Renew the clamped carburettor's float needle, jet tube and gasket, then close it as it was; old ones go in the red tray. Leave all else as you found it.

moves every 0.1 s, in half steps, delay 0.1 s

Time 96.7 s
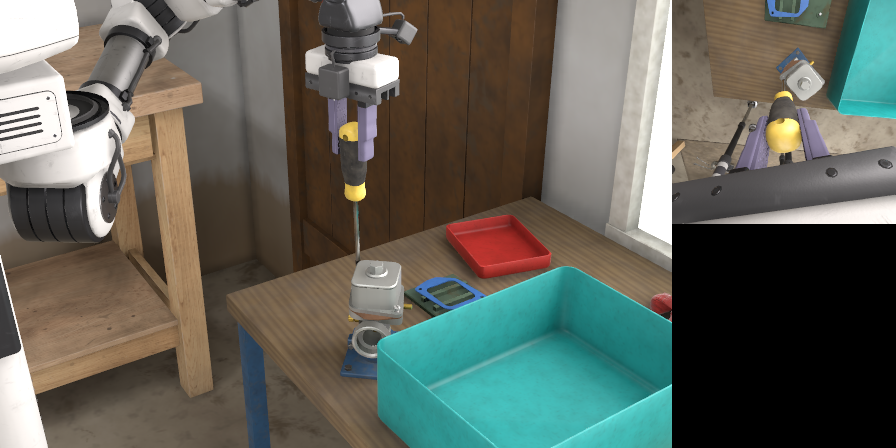C528 R505619522500600500570500429031e436583575

R498500507498618501500e501510504
R500500506500618500500e501510504
R502500508500618500500e501506502
R504500507498618501500e498500501
R503500505498618501500e494496502
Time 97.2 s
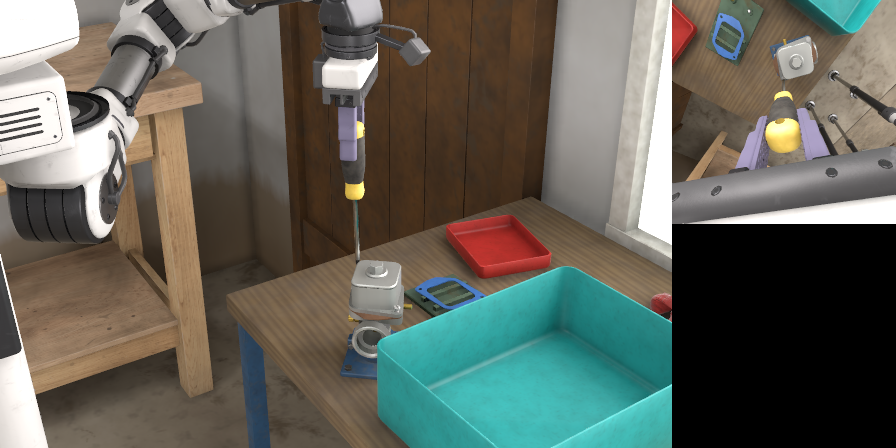C528 R505619524500600500468500405031e438588577

R505500505498620499500e498494499
R507500504499620498500e501496498
R507500502500618500500e501494498
R508500500500618500500e505494497
R508500498500614500500e508502500
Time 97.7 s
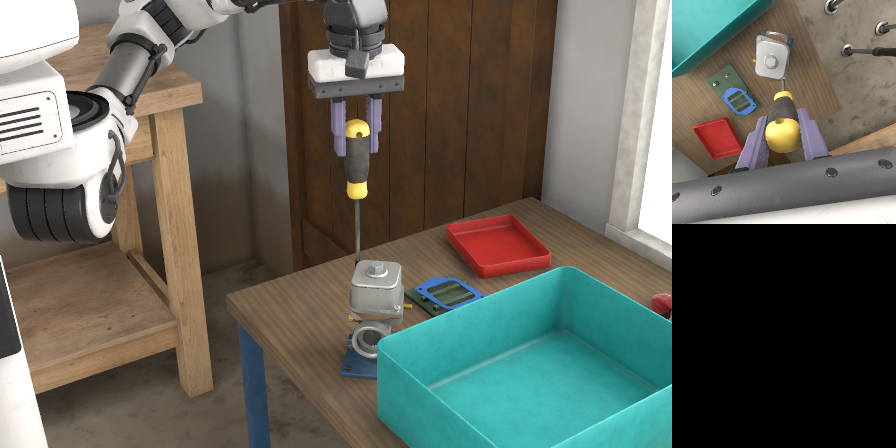C528 R506619525500600500401500488031e437587577

R504500499500582500500e509508502
R502500499500544500500e500498500
R502500499500518500500
R500500500500506500500
R500500500
